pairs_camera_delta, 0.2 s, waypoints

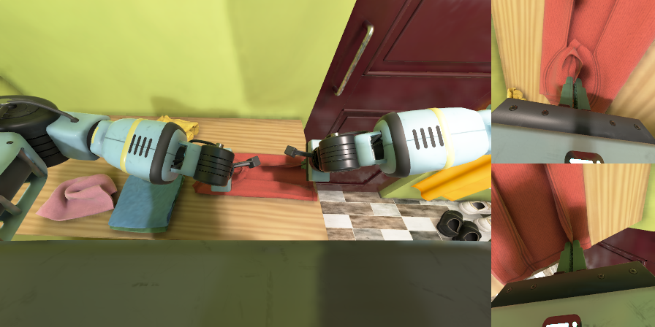R 201 5 552, 2 11 99, 3 -99 11, 3. L -61 28 532, 1 11 99, -3 99 -11, 4. Base. Head 0 56. Camera 487, 0 -56 -83

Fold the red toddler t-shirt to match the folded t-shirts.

R: position x=+0 y=-1 z=+0 rotation rx=-2.0 ry=+0.0 rz=+0.0 grip=+15 | L: position x=+0 y=+0 z=+0 rotation rx=-1.7 ry=+0.0 rz=+0.0 grip=+14 | base forward=+0 left=+0 turn_left=+0.0
